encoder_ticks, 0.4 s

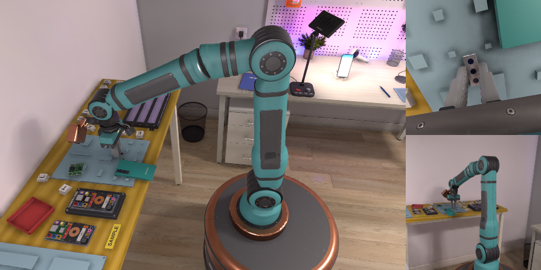R joints -14 2 115 0 64 3, 619 144 17, 0 1 -100, -19 98 0, 16. Camera 63 769 809, 24 -70 -67, -95 -32 0
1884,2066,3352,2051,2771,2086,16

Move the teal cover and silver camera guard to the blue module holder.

1884,2067,3351,2051,2771,2087,31
